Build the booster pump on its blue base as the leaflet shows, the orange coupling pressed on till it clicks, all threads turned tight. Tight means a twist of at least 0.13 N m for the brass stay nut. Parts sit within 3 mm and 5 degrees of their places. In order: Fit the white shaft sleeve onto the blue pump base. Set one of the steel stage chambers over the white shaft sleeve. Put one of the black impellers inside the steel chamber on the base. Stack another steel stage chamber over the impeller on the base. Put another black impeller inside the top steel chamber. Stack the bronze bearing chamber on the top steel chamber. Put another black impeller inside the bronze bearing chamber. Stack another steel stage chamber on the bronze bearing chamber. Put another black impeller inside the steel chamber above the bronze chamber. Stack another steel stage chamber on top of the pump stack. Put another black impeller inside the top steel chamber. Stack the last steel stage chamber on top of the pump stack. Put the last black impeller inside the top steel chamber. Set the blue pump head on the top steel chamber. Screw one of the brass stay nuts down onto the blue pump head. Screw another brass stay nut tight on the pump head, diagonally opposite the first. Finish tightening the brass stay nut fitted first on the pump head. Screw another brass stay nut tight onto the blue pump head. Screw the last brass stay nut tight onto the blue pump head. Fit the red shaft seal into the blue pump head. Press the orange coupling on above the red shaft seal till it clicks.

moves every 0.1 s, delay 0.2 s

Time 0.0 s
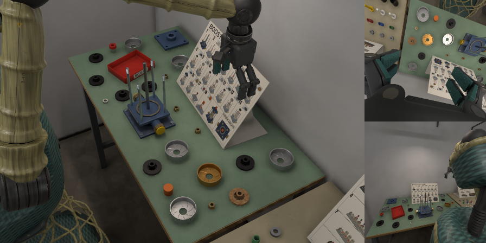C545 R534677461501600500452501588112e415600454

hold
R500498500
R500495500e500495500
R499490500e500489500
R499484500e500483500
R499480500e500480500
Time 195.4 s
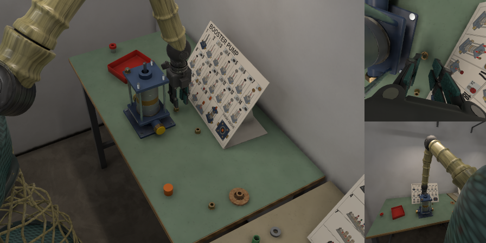C545 R496761538500600500587500549030e460591517

R492525503
R493527504
R496520505
R498510502
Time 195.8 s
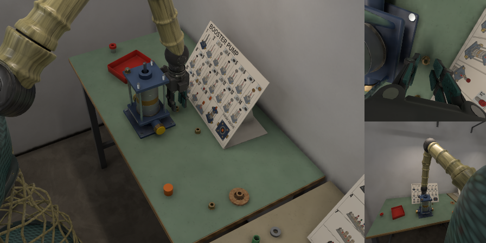C545 R494769539500600500587500549034e462597521

hold
hold
R499499500
R499500500500500500478
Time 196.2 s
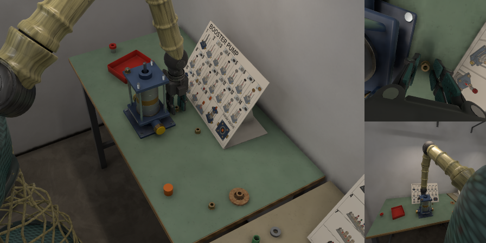C545 R494772540500600500587500549034e463599522

hold
R500499500
hold
R500497500
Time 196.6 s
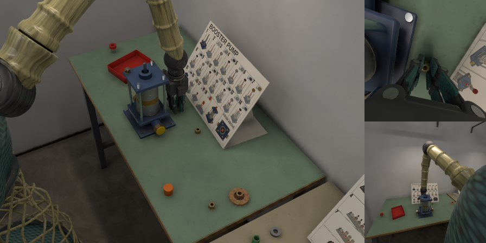C545 R494772540500600500587500549016e463599522

R499487500500500500495
R500476501
R504471503
R510473504500498500500
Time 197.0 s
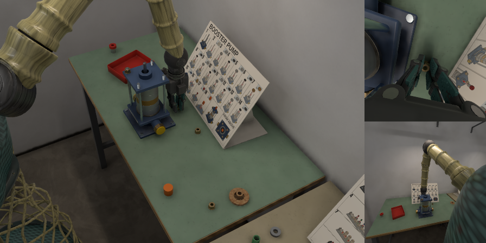C545 R494767540500600500587500549015e461595521

R514477501500488500500
R515479496500477500500
R515477490500465501500e514483469
R515472487500456501500e517481460
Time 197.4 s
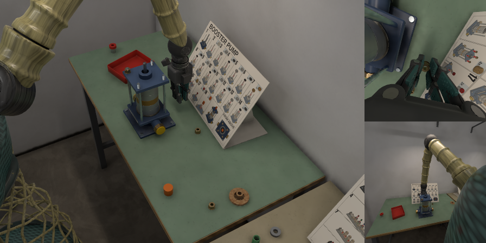C545 R499757540500600500577500564015e460588515

R516470485500452500500e517480455
R517470484500452500500
R516471484500451500500
R514471485500451500500
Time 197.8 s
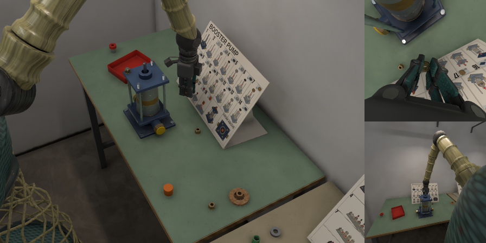C545 R506744534500600500519500598015e467579496

R511471484500451500500
R508472483500451500500
R503474482500451500500e513493444
R498475481500452500500e512495443
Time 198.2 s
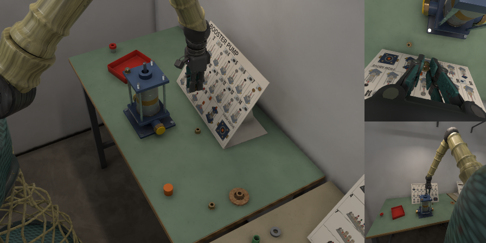C545 R512732527500600501448499586015e473574473

R493477480499453500500e509496445
R489479481499455500500e503495453
R486482482500457500500e488486477
R484483483500460501500e473476500
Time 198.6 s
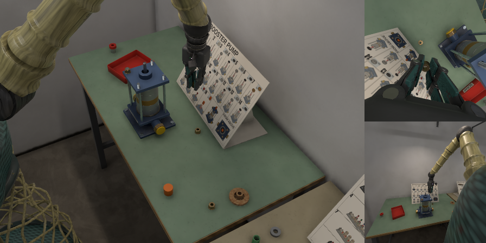C545 R510722519500600500405500532015e477572449

R482483485500460501500e467473511
R479485487500459500500e468476512
R478486489500457500500e470479511
R478489494500455500500e473483510
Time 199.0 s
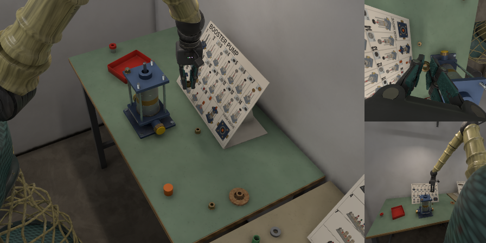C545 R502715512500600500404500472015e464561451

R477490500500452501500e477486508
R474492507500451501500e483490506
R473494512500452500500e489494504
R475497515500455500500e496498502
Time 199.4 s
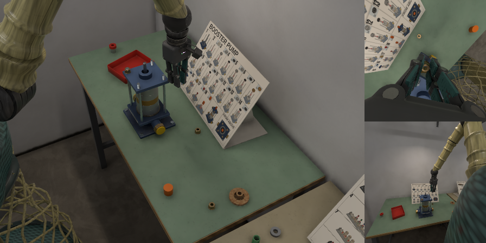C545 R492711511500600500444500417015e454555455

R478498517500459501500e503501499
R481500516500466501500e506503498
R484500514501473501500e507504497
R488499510501480501500
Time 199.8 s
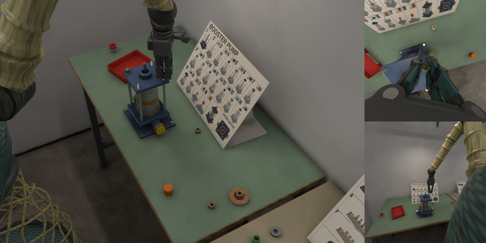C545 R483710518500600499502499400015e454554456

R492499506500486500500
R496500503500493500500
hold
hold
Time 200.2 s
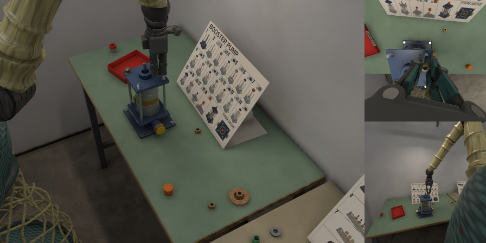C545 R479710521500600500524500403015e455555455

R499499500
hold
hold
hold
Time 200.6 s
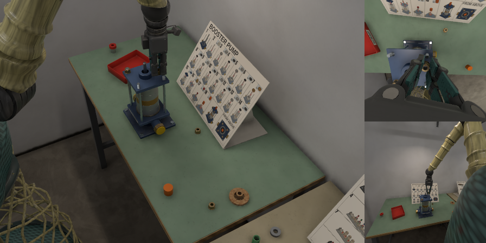C545 R479710521500600500524500403015e456556455

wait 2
R505501501
R509502502
R511502502
R509502502
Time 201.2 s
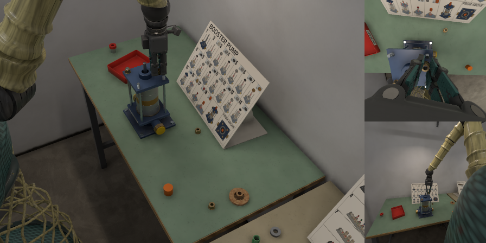C545 R481711522500600500524500403015e457557455

R505504501
R501505501
R500506501
R500508500
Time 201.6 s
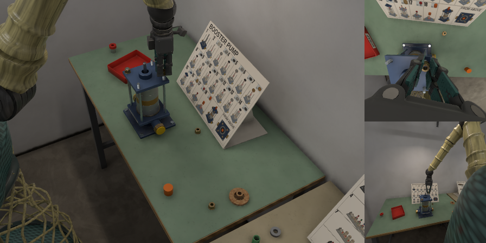C545 R484713522500600500524500403015e459558456

R500509500
R500509500
hold
R500501500
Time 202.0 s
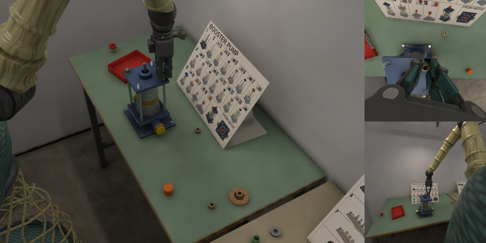C545 R484716522500600500524500403015e461560459

hold
hold
R500500500500524499500
R500500500500549499500
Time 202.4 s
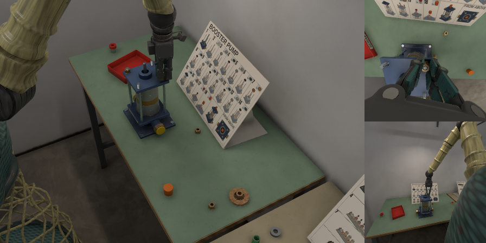C545 R483717523500600500524500403015e461560459

R500500501499559499500
R500500500499560499500e466490540
R501500500499560499500
R501500500499559499500
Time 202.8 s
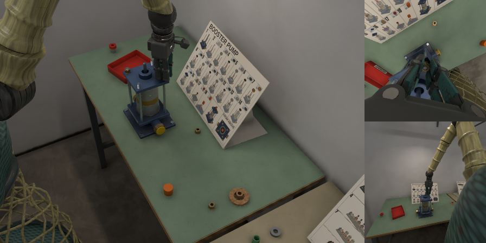C545 R483717522499600501448500415015e449555472

R501500500499559499500
R501500500499560499500e467500539
R501499500499560499500
R501499501498560499500
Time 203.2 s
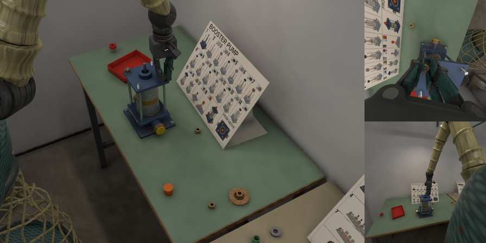C545 R483717522499600501401500486015e437554486

R501499501498559499500
R501499501499559499500
R501499501499560499500e466512541
R501499501499560499500
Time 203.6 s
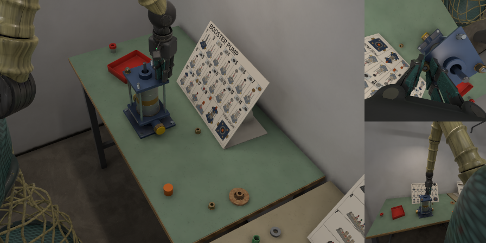C545 R483717522500600500426499567015e425557501

R501499501499559499500e463519544
R501499501499559499500
R501499501499560499500
R502499501499560499500e465529543
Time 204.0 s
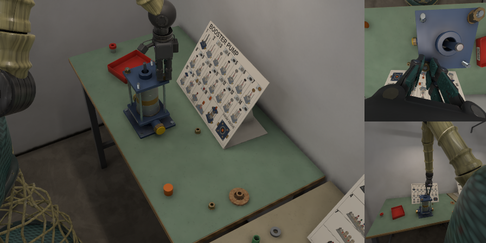C545 R483717522499600500504500600015e411564518

R502499501499559499500
R502499501499559499500e469533538
R502498501499559499500
R502498501499558499500e475532529
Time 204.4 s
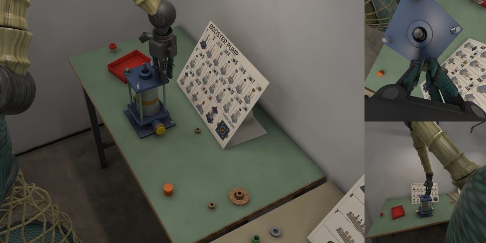C545 R483717522499600500580500560015e398576534

R502498502500557499500
R502498502500556499500e480530524
R502498502500555499500
R502498502499555499500e484527518
